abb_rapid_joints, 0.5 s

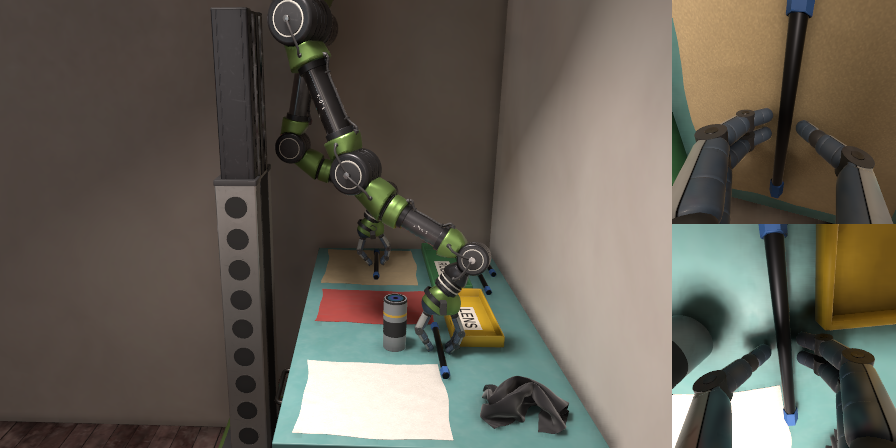R joints 22 17 48 -14 -102 -21, 421 -386 817, 1 1 -100, 100 0 1, 27, tips 0 -23 145, 12 22 146, -12 21 146. L joints -8 -19 90 4 -101 8, 276 189 822, 17 0 -99, -99 0 -17, 26, tips 0 22 145, 12 -20 146, -12 -21 146. Torso joints 826. Base. Camera 241 -1634 1491, -5 96 -28, 100 5 -1
T_ROB_R: MoveAbsJ [22.2,16.8,48.4,-13.8,-102.1,-20.7], vmax, fine, tool0;
T_ROB_R: g_MoveTo 27.2;
T_ROB_R: Set_thumb [0.0,-22.8,145.3];
T_ROB_R: Set_index [11.5,21.8,146.3];
T_ROB_R: Set_middle [-11.5,21.3,146.3];
T_ROB_L: MoveAbsJ [-7.9,-18.7,89.9,3.9,-100.9,7.6], vmax, fine, tool0;
T_ROB_L: g_MoveTo 25.5;
T_ROB_L: Set_thumb [0.0,22.0,145.2];
T_ROB_L: Set_index [11.5,-20.5,146.2];
T_ROB_L: Set_middle [-11.5,-20.8,146.2];
Set_torso [825.7];
Set_base [0.0,0.0,0.0];

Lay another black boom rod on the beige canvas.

T_ROB_R: MoveAbsJ [22.1,16.8,48.5,-13.8,-102.1,-20.6], vmax, fine, tool0;
T_ROB_R: g_MoveTo 14.2;
T_ROB_R: Set_thumb [0.0,-14.4,145.3];
T_ROB_R: Set_index [11.5,15.3,146.4];
T_ROB_R: Set_middle [-11.5,14.8,146.4];
T_ROB_L: g_MoveTo 25.7;
T_ROB_L: Set_thumb [0.0,21.4,145.1];
T_ROB_L: Set_index [11.5,-19.7,146.1];
T_ROB_L: Set_middle [-11.5,-20.0,146.1];
Set_base [-0.1,-0.1,0.0];
